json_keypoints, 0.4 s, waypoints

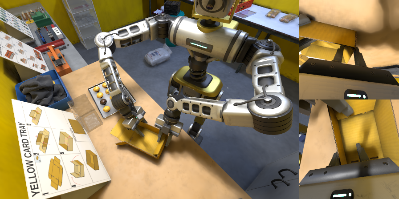R 439 -62 18, -8 50 -86, 99 15 0, 44. L 440 52 40, 47 6 -88, -15 99 -2, 31. Base. Camera 669 180 689, -47 -40 -79, -60 80 -4
{"right": {"points": [448.5, -122.2, 121.4, 407.7, -67.1, 17.8, 471.2, -57.4, 17.8]}, "left": {"points": [382.8, 45.6, 145.3, 435.9, 77.3, 39.4, 443.4, 27.2, 40.3]}, "base": [0.0, 0.0, 0.000]}

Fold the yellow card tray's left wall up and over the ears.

{"right": {"points": [448.7, -120.6, 113.9, 405.8, -66.6, 10.5, 469.3, -56.8, 9.3]}, "left": {"points": [384.4, 48.1, 142.2, 436.3, 81.1, 36.2, 443.8, 31.7, 36.3]}, "base": [0.0, 0.1, 0.000]}
